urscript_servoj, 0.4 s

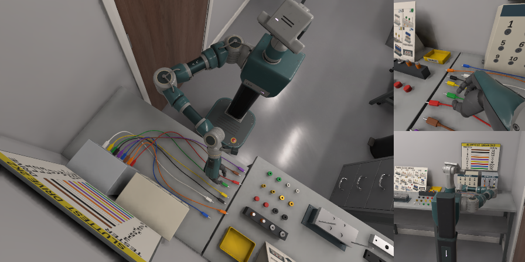R joints 85 32 -92 109 -133 50 -77, 549 112 47, -2 60 -80, 100 3 0, 9, tips 16 30 124, 16 64 125, 6 43 74, -10 40 66, -21 39 60. Torso joints 599. Base. Camera 704 -1 1003, -28 -11 -95, -55 84 6
servoj([1.4855, 0.5506, -1.6015, 1.9044, -2.3178, 0.8787, -1.3398])
rq_move(232)
set_thumb([0.016, 0.030, 0.124])
set_index([0.016, 0.064, 0.125])
set_middle([0.006, 0.043, 0.074])
set_ring([-0.010, 0.040, 0.066])
set_little([-0.021, 0.039, 0.060])
set_torso([0.599])
set_base([0.000, 0.000, 0.0000])

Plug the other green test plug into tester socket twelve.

servoj([1.4693, 0.5129, -1.6052, 1.8623, -2.3348, 0.8716, -1.3370])
set_thumb([0.016, 0.031, 0.124])
set_index([0.015, 0.063, 0.126])
set_little([-0.021, 0.039, 0.059])
set_base([0.000, 0.000, 0.0001])
